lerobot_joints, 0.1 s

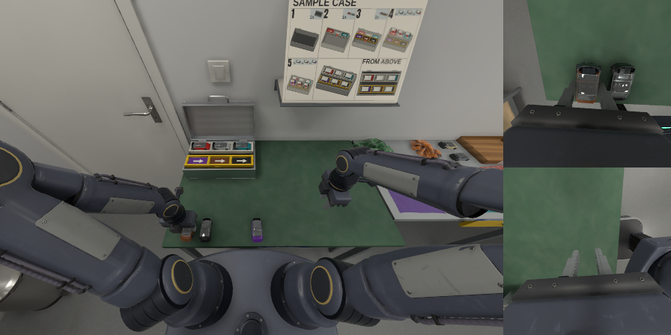R joints 8 3 6 126 -26 54 -77, 319 -262 157, 0 0 -100, -100 0 0, 30. L joints 24 18 12 143 -59 28 -139, 264 254 37, 0 0 -100, -2 -100 0, 42. Torso joints 499. Base. Head 0 52. Camera 47 0 706, 61 0 -79, 0 -100 0
{"right_j1.pos": 8.4, "right_j2.pos": 2.5, "right_j3.pos": 6.0, "right_j4.pos": 126.0, "right_j5.pos": -25.6, "right_j6.pos": 53.6, "right_j7.pos": -76.6, "right_grip.pos": 27, "left_j1.pos": 23.7, "left_j2.pos": 18.1, "left_j3.pos": 12.0, "left_j4.pos": 142.6, "left_j5.pos": -58.6, "left_j6.pos": 27.5, "left_j7.pos": -139.1, "left_grip.pos": 38, "t1.pos": 498.9, "forward.pos": 0.0, "left.pos": 0.0, "turn_left.pos": 0.0, "pan.pos": 0.1, "tilt.pos": 52.1}

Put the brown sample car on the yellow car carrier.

{"right_j1.pos": 8.4, "right_j2.pos": 2.5, "right_j3.pos": 6.0, "right_j4.pos": 126.0, "right_j5.pos": -25.6, "right_j6.pos": 53.6, "right_j7.pos": -76.6, "right_grip.pos": 27, "left_j1.pos": 25.4, "left_j2.pos": 12.0, "left_j3.pos": 17.0, "left_j4.pos": 141.2, "left_j5.pos": -46.6, "left_j6.pos": 32.8, "left_j7.pos": -147.5, "left_grip.pos": 33, "t1.pos": 499.0, "forward.pos": 0.0, "left.pos": 0.1, "turn_left.pos": 0.0, "pan.pos": 0.1, "tilt.pos": 52.1}
